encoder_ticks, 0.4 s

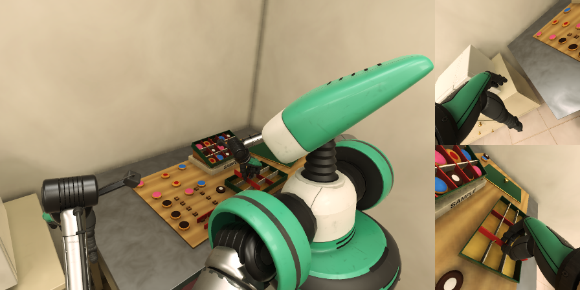R joints 114 43 -115 113 75 -107 153, 462 -241 71, 1 -5 -100, 6 -100 5, 0, tips 15 38 124, 24 53 125, 6 52 126, -10 41 59, -22 41 53. L joints -26 60 77 132 85 -97 13, 334 428 247, 0 0 -100, -100 0 0, 96, tips 15 12 123, 21 -106 124, 4 -106 125, -13 -107 122, -28 -104 102. Torso joints 205. Base. Camera -135 485 689, 66 -60 -45, -65 -76 6
3343,2541,734,3329,2905,827,3793,0,15,38,124,24,53,125,6,52,126,-10,41,59,-22,41,53,1752,2730,2923,3555,3015,944,2197,96,15,12,123,21,-106,124,4,-106,125,-13,-107,122,-28,-104,102,205,0,0,2048

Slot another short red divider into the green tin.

3337,2529,729,3318,2902,823,3770,0,15,44,122,23,50,124,6,48,124,-10,41,59,-21,41,53,1752,2730,2923,3555,3015,944,2197,96,15,12,123,21,-106,124,4,-106,125,-13,-107,122,-28,-104,102,205,0,0,2048
